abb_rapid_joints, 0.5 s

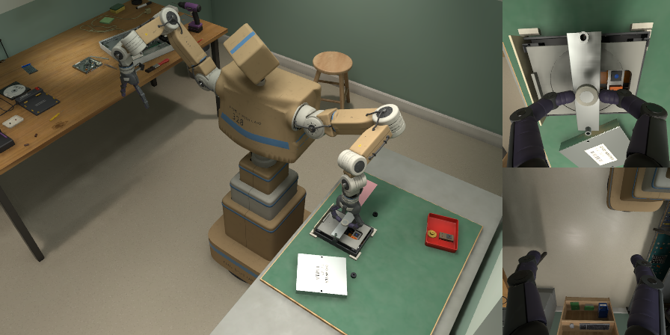R joints -3 146 9 97 -78 55 21, 309 -468 268, 0 0 -100, 0 100 0, 126, tips 0 -74 146, 0 74 147. L joints 17 119 -25 121 -67 19 25, 225 532 70, 0 0 -100, 0 100 0, 29, tips 0 24 129, 0 -22 131. Torso joints 392. Base. Camera 1236 888 1386, -56 -44 -70, -60 80 -2
T_ROB_R: MoveAbsJ [-3.0,146.4,8.8,96.7,-77.9,55.1,21.1], vmax, fine, tool0;
T_ROB_R: g_MoveTo 126.1;
T_ROB_R: Set_thumb [0.0,-74.4,146.1];
T_ROB_R: Set_index [0.0,73.6,146.7];
T_ROB_L: MoveAbsJ [16.6,119.0,-25.0,121.0,-66.8,19.2,25.1], vmax, fine, tool0;
T_ROB_L: g_MoveTo 29.5;
T_ROB_L: Set_thumb [0.0,24.1,129.4];
T_ROB_L: Set_index [0.0,-22.0,131.2];
Set_torso [392.0];
Set_base [0.0,0.0,0.0];

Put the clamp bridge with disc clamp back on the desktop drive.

T_ROB_L: MoveAbsJ [16.3,117.7,-26.4,121.1,-66.0,17.1,25.1], vmax, fine, tool0;
T_ROB_L: g_MoveTo 14.7;
T_ROB_L: Set_thumb [0.0,20.3,127.6];
T_ROB_L: Set_index [0.0,-15.9,128.9];
Set_base [-0.1,0.0,0.0];
